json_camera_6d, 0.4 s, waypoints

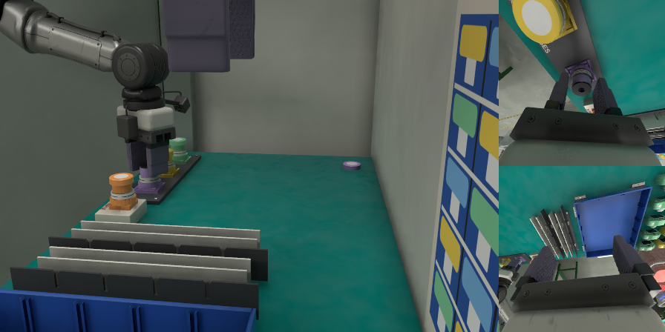R -24 -86 365, 1 96 29, -16 28 -95, 94. L -177 -2 881, 1 96 28, 75 18 -64, 42. Base. Camera 302, -1 -96 -29
{"right": {"position": [-0.024, -0.086, 0.365], "rotation": [0.988, 0.034, -0.153, -0.156, 0.285, -0.946], "gripper": 0.094}, "left": {"position": [-0.177, -0.002, 0.881], "rotation": [0.666, -0.214, 0.714, 0.746, 0.181, -0.641], "gripper": 0.042}, "base": [0.000, 0.000, 0.000]}

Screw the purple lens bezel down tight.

{"right": {"position": [-0.023, -0.086, 0.365], "rotation": [0.988, 0.034, -0.153, -0.156, 0.285, -0.946], "gripper": 0.094}, "left": {"position": [-0.178, -0.001, 0.881], "rotation": [0.313, -0.279, 0.908, 0.950, 0.079, -0.303], "gripper": 0.024}, "base": [0.000, 0.000, 0.000]}
